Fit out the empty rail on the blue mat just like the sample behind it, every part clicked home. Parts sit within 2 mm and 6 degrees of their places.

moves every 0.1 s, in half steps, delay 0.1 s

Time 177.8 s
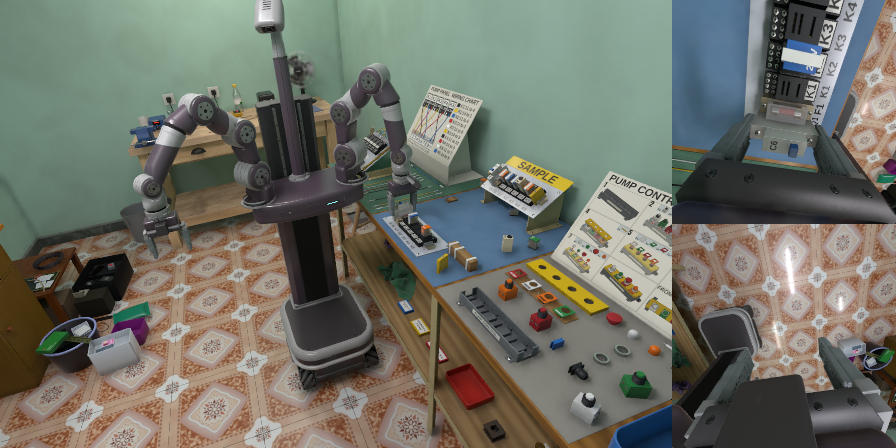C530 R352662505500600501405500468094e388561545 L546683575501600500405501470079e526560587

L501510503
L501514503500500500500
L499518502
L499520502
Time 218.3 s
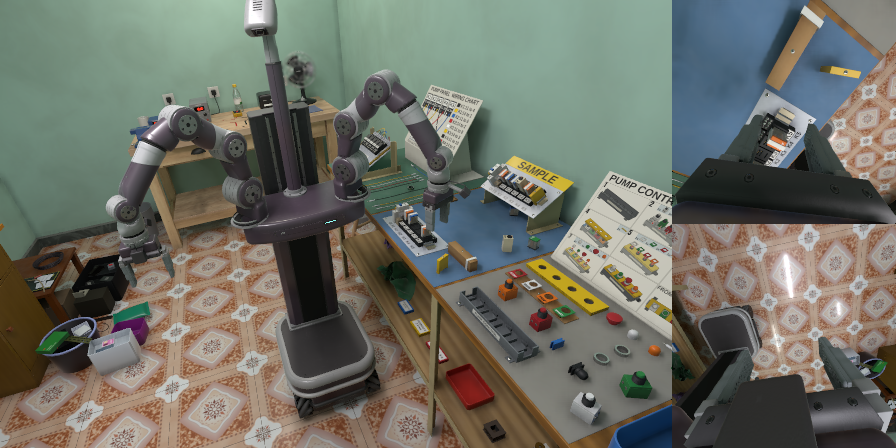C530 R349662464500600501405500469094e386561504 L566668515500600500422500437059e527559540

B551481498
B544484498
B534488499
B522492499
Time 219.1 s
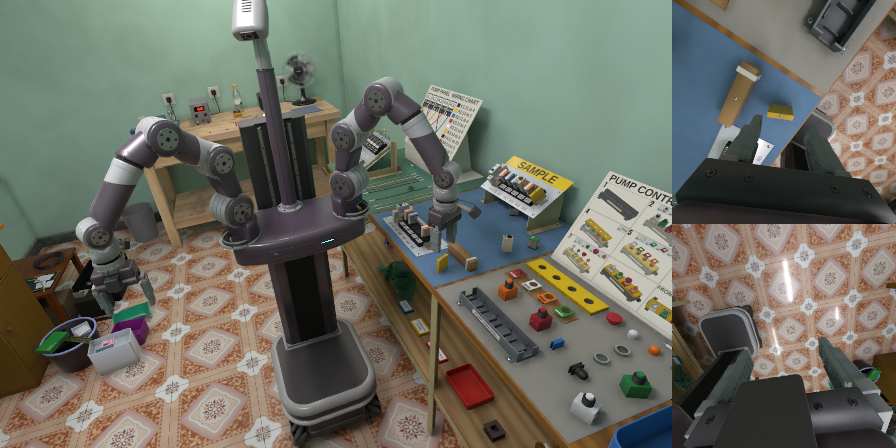C530 R347662442500600501405500470094e384561482 L564668492500600499422500438059e526559517

hold
hold
hold
hold
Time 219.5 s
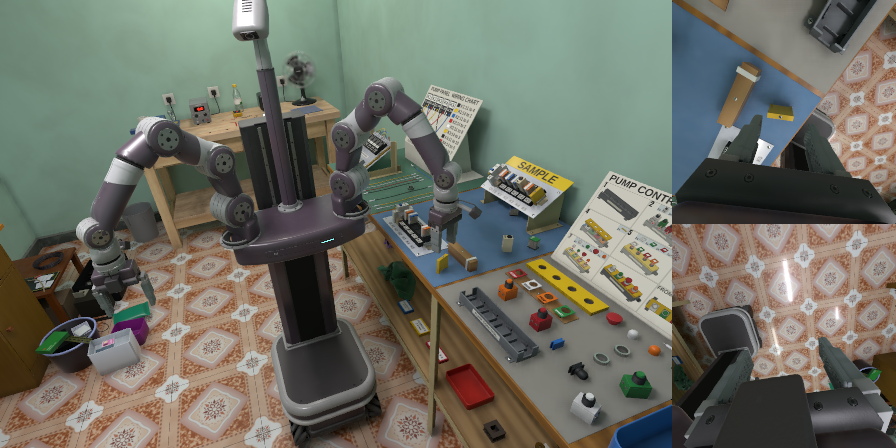C530 R347662441500600501405500470094e384561482 L565668492500600500422500438059e526559517

L500514504500498500500
L501532507500496500500
L502546510
L501552507498498499500
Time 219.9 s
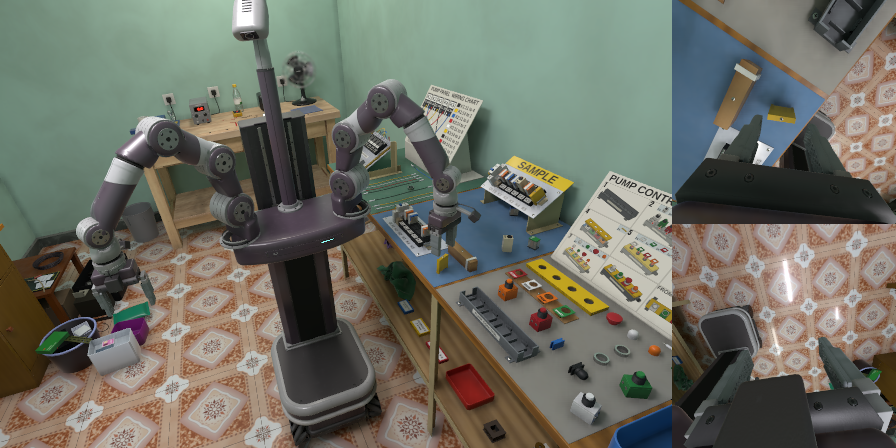C530 R347662442500600501405500470094e384561482 L565673493500600500423500436059e528561516

L499548506
L500536504
L499526502
L499518502
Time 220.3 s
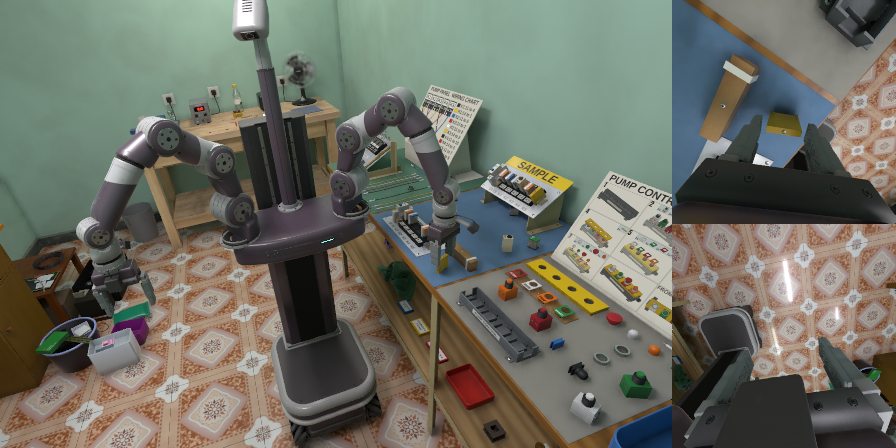C530 R347662442500600501405500470094e384561482 L565682494500600499423500436059e533566513

L500510500
L500504500
L499502502
hold
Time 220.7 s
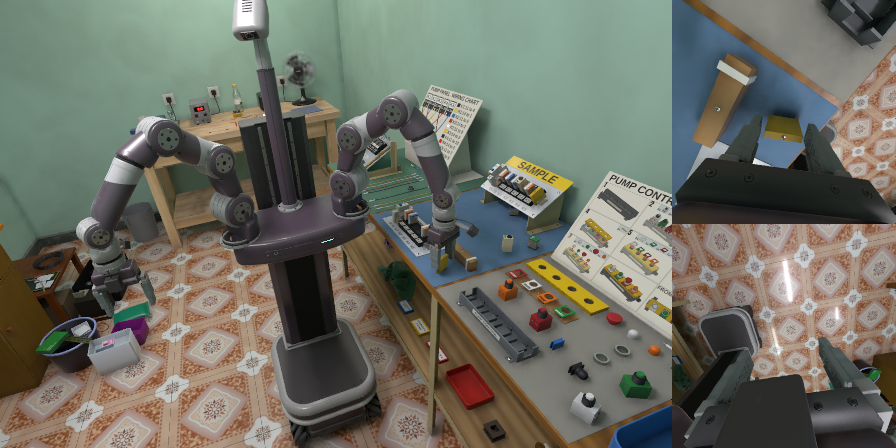C530 R347662442500600501405500470094e384561482 L565685493501600499423500436059e535568512

hold
L500498500500500500460
L500498500500500500460
L500500500500500500460
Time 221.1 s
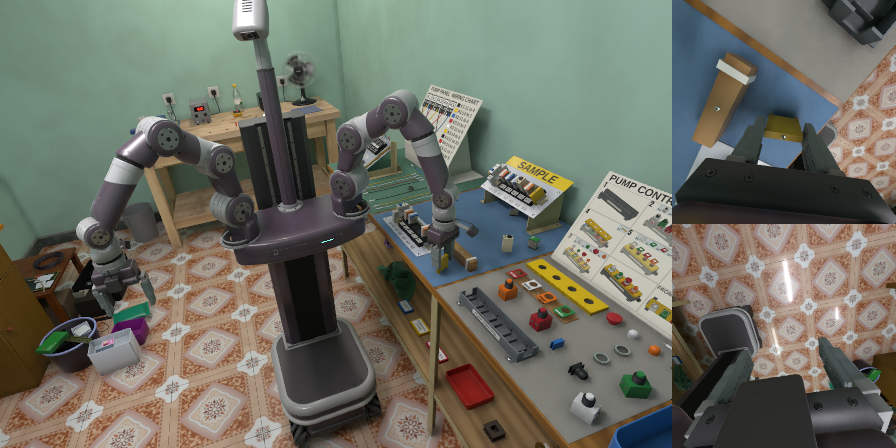C530 R347662442500600501405500470094e384561482 L565685493501600499423500436045e535568512

L501500503500500500490
L501500503500500500490
L499500502500500500490
L500500500
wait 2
L500482504
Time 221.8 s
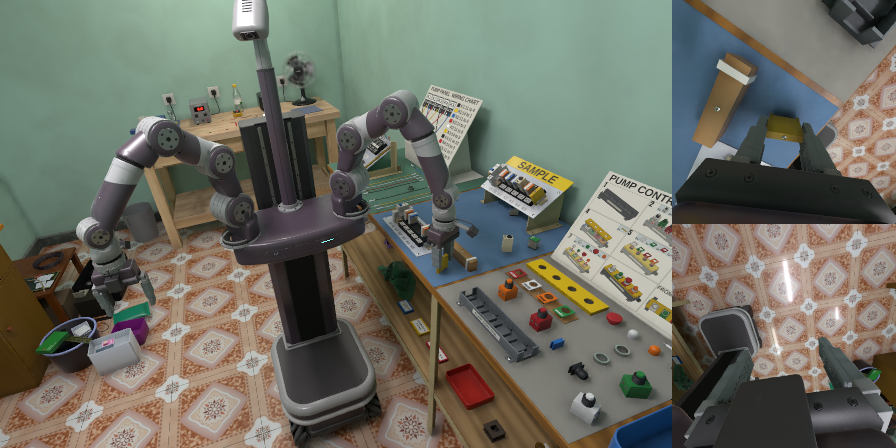C530 R347662442500600501405500470094e384561482 L565685493501600499423500436045e535568512

L499462511500502500500
L498444530500510500500
L495436554500518500500
L492440581501526503500
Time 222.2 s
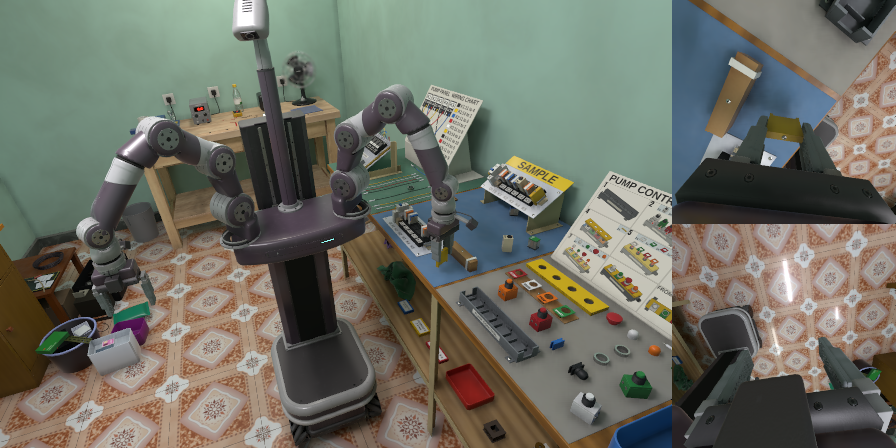C530 R347662442500600501405500470094e384561482 L565678496501600499421500438045e531563516

L490452601501534503500
L490470605502536501500
L490490598504532502500
L493508575504524502500
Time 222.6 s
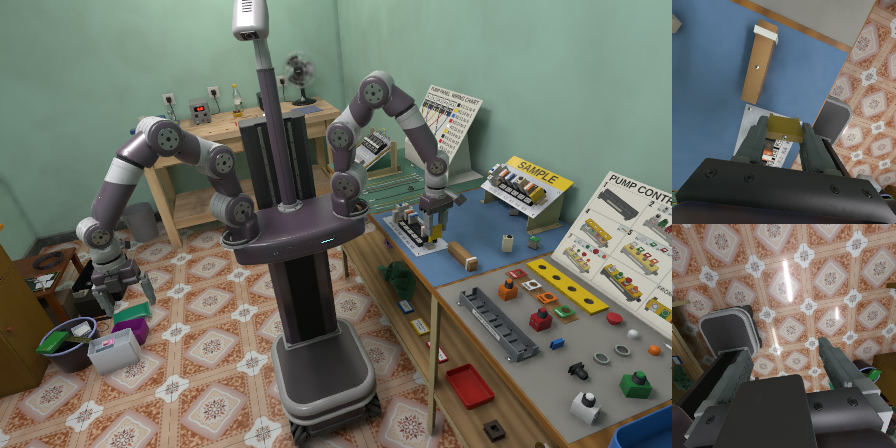C530 R347662442500600501405500470094e384561482 L563668516501600498409500458045e522556529

L495520549504516502500
L499522524502510501500
L500520509
L499514502
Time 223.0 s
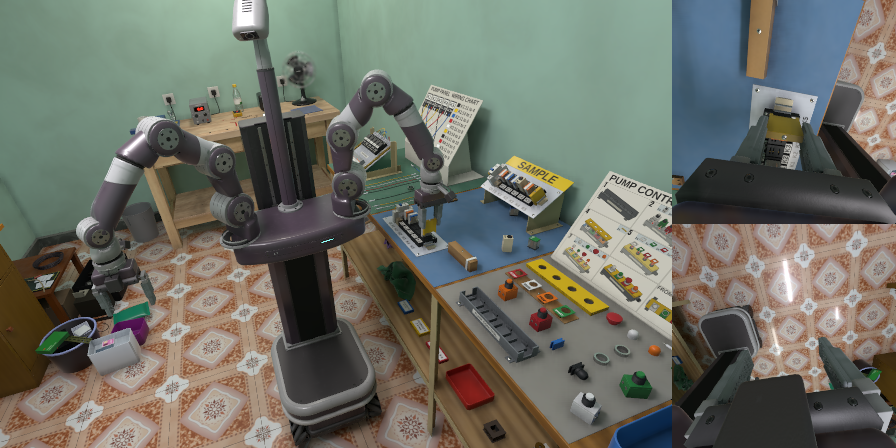C530 R347662442500600501405500470094e384561482 L562671527499600499405499470045e523557532

L500508500
L500504500
hold
hold
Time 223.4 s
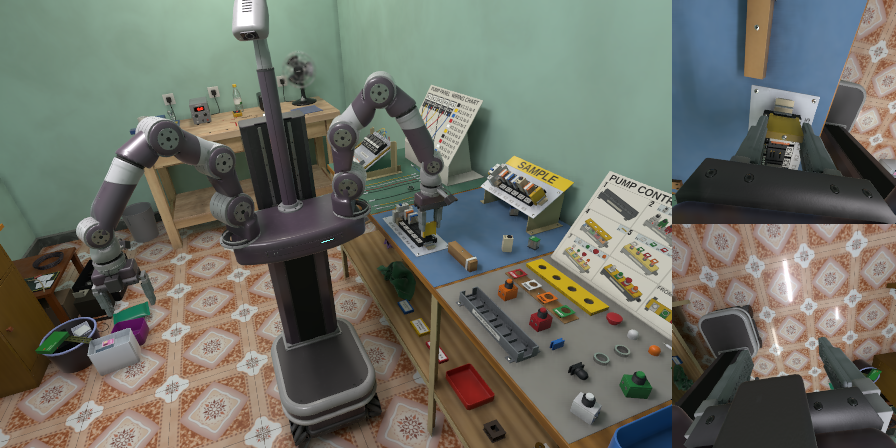C530 R347662442500600501405500470094e384561482 L562673527499600499404499470045e525558532

hold
L502514501
L502528501
L502528501
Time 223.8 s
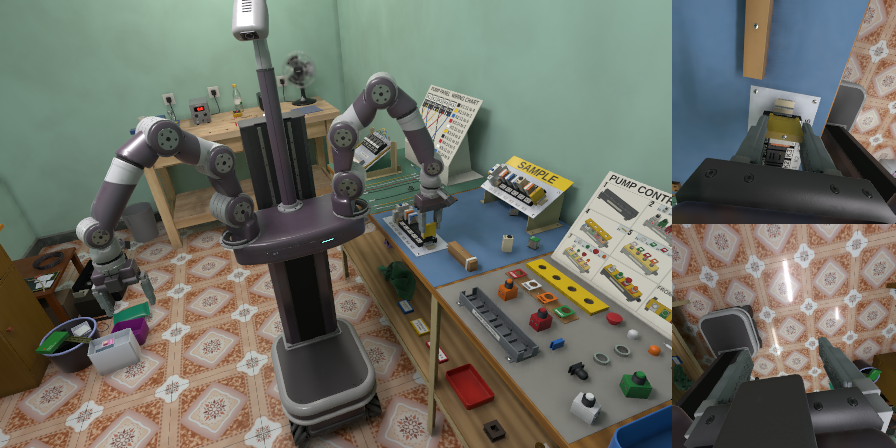C530 R347662442500600501405500470094e384561482 L562675527499600499404499470045e526558532

L500520500
L500512500
L500506500
hold
